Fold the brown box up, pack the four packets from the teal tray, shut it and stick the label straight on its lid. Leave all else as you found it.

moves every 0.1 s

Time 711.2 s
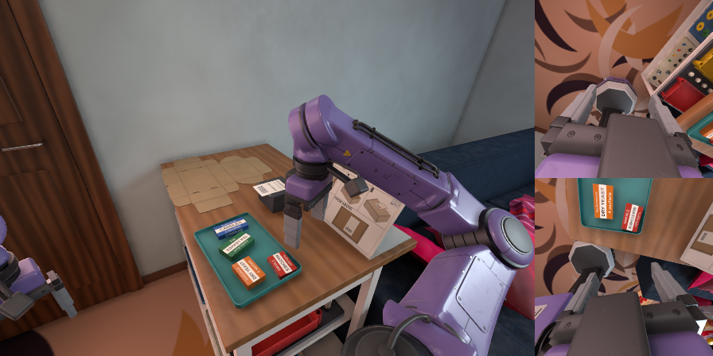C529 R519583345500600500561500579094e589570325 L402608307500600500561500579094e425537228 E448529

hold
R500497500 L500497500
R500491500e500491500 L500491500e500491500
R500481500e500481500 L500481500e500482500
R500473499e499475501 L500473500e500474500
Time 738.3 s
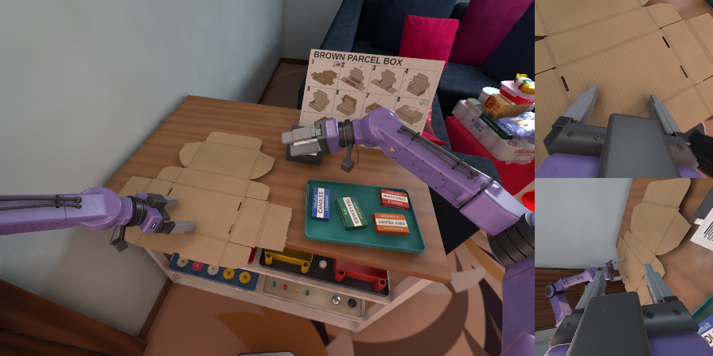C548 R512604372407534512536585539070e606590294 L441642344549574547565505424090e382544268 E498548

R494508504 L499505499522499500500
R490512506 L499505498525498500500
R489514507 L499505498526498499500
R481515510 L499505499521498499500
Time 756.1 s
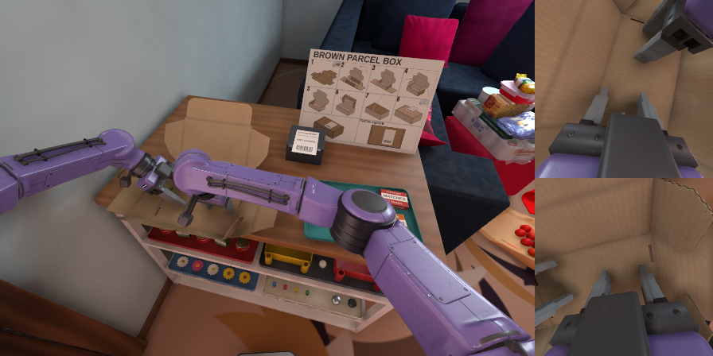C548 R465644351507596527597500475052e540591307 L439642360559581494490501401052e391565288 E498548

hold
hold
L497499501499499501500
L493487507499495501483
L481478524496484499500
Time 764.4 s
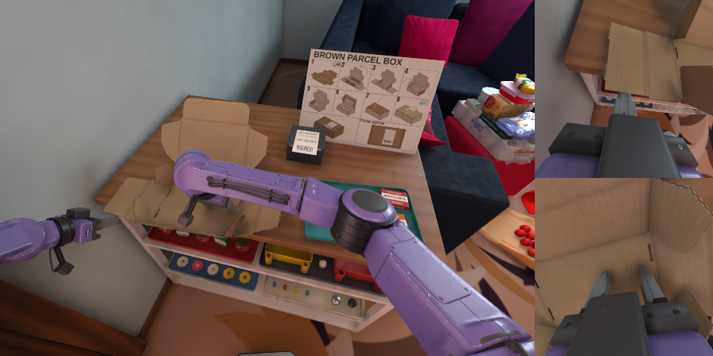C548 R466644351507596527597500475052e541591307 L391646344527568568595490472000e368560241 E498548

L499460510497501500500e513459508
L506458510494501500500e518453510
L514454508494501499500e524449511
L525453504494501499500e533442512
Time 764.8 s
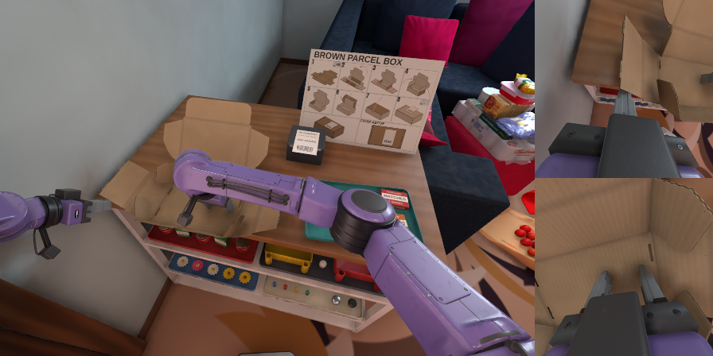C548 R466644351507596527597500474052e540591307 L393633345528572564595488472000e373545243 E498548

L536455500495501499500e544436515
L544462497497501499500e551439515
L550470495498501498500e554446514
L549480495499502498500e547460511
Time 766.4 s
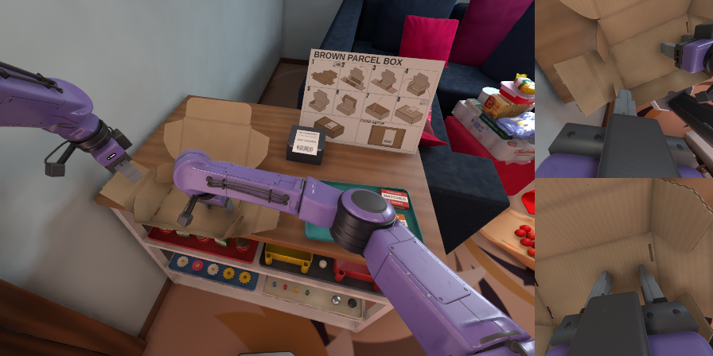C548 R465644351507596527597500474052e540591307 L419612350517598510567496426000e435515275 E498548

L498516520495543508500
L497516520495542508540
L497516520495542508531
L497516520496542508537
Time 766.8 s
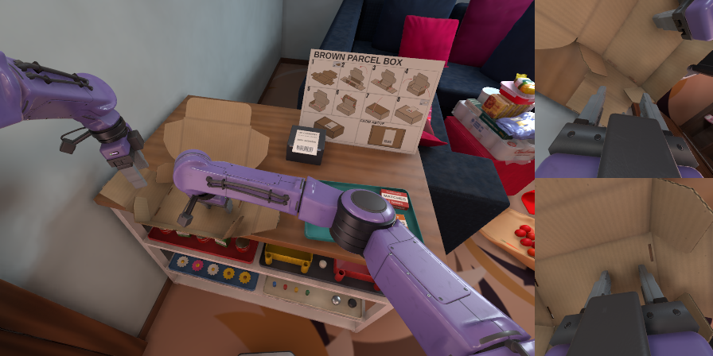C548 R465644351507596527597500474052e540591307 L418617356509600497522495403077e432524284 E498548

L497516519496542508500
L498514517496537507500
L499510512497524505500
hold
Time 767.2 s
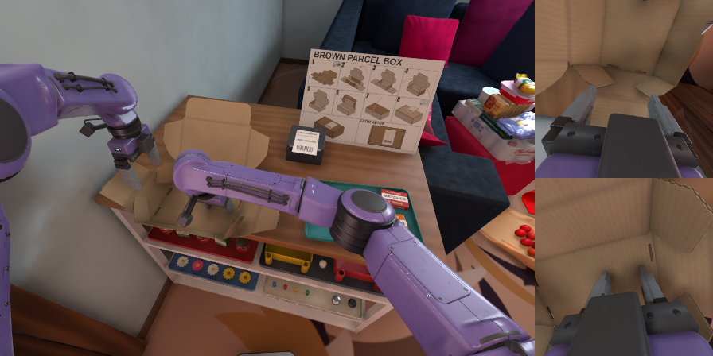C548 R465644351507596527597500474052e540591307 L418621361499600491484491402093e431531291 E498548

hold
hold
hold
L501505506497501500500
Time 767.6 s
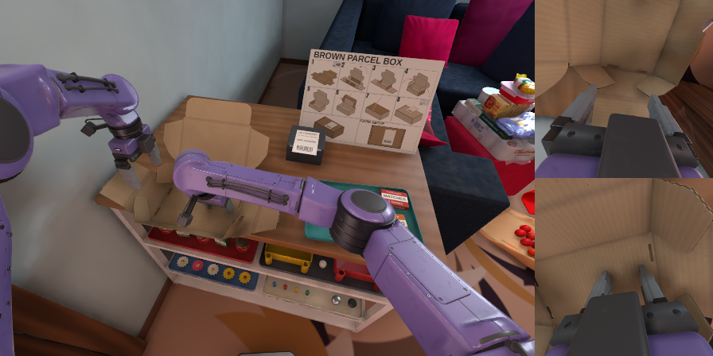C548 R465644351507596527597500474052e540591307 L418621361498600491482491402093e431532291 E498548

L501509509494503501500
L501513509
L500513505
L499510497
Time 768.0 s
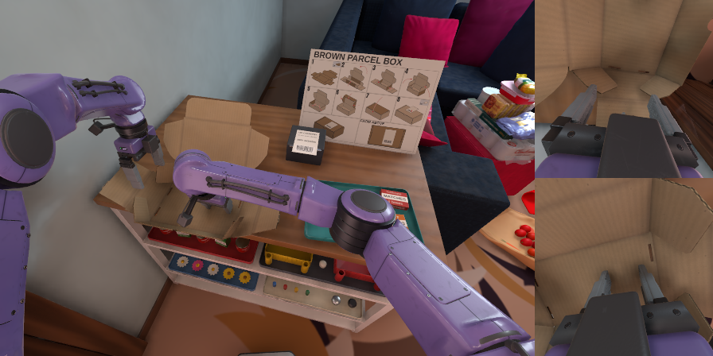C548 R465644351507596527597500474052e540591307 L418624363497599486480486403093e431537295 E498548

L498508491e504494496
L497508487
L497509486500500500500
L498509486501501499500
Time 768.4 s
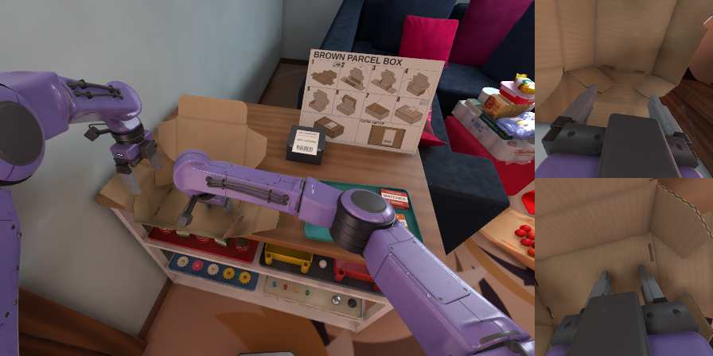C548 R465644351507596527597500474052e540591307 L417625359497599489480488403093e432534293 E498548

L497510486502501499500
L498510490504501499500
L499510496505500499500
L502508501505500499500
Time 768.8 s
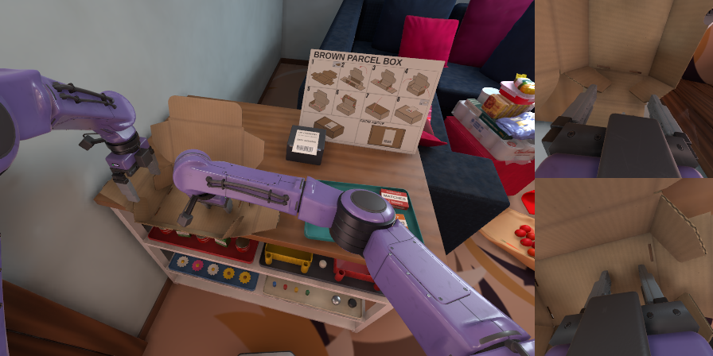C548 R465644351507596527597500474052e540591307 L416626356498600495480495402092e432529289 E498548

L505508503502500499493
L510508504501500499500
L514509503501500499482
L518510503502500499500
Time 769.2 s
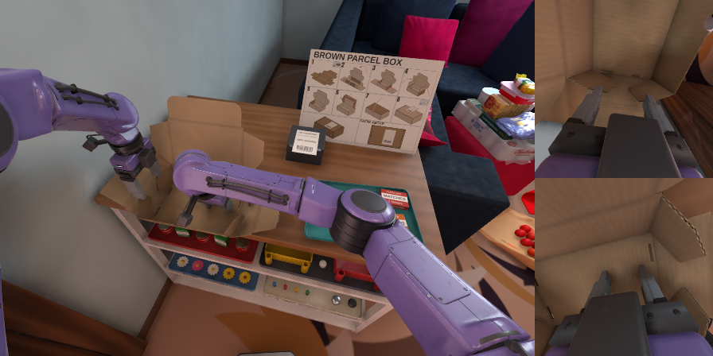C548 R465644351507596527597500474052e540591307 L419627357499600498479498402074e432528289 E498548

R502509501 L518510502503500498489
R504494499 L514511502
R512477496499500500490e517492506 L507510501
R532464490497499502500e541487512
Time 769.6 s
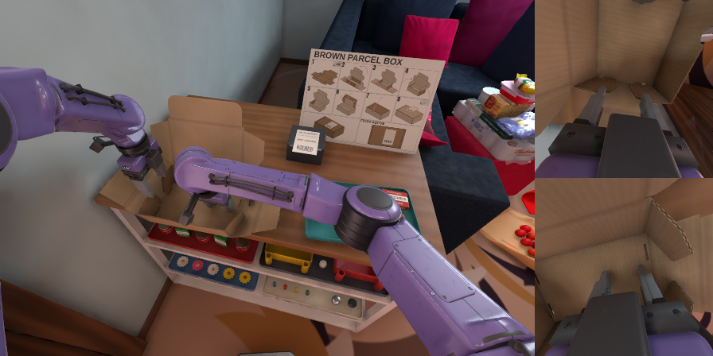C548 R468639350507596527597500475041e542590308 L423627357500600501479501402062e434526287 E498548

R553459484494499503482e564487512
R569462481492498504500e578485509
R574464480491498504489e580486501
R572468481491498504500e577488493
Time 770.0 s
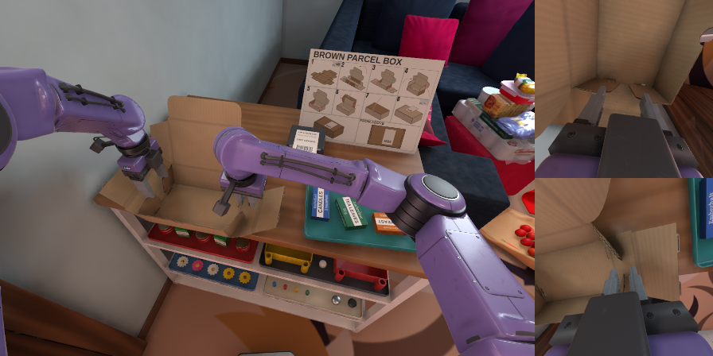C548 R487627344501598521597504477021e566585311 L423627357500600501479501402062e434526287 E498548

R569475483490499503490e570491487
R561488486490499503500e560498483
R550504489490498503489e548505482
R532526493490498503500e531519484
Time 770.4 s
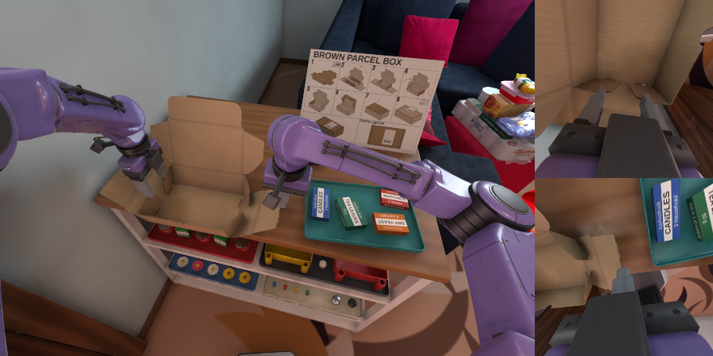C548 R510622338495599509597507478000e588584306 L423627357500600502479502402062e434527287 E498548

R515540497491498503500e516525488
R504536500493499502500e505522493
hold
hold
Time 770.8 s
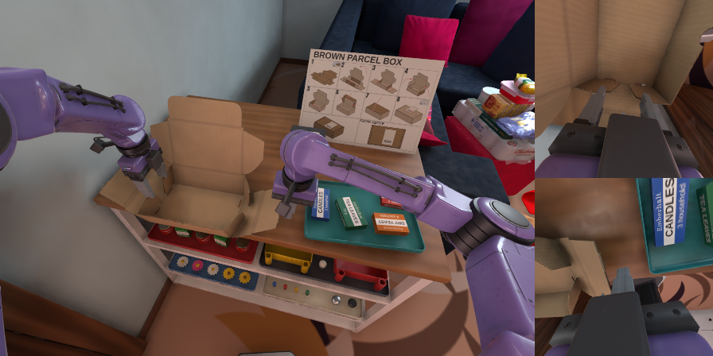C548 R513632337492600502597508479000e592591303 L423627357500600502479502402062e434526287 E498548

hold
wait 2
R492500504501500503500
R484497506501500507500
R474486508502500509500e490504504
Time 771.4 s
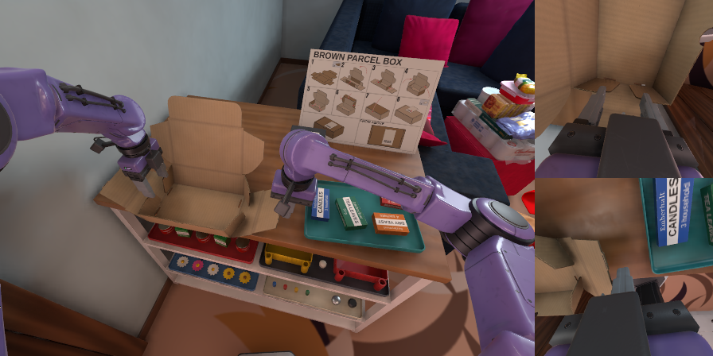C548 R511632338489599503597511479000e592592303 L423627357500600502479502402062e434526287 E498548

R467474509502500509500e482497509
R459468510e472490514 L500510500
R453470511e463483517 L499512500498500500496
R452472511500500501500e457480517 L499514499
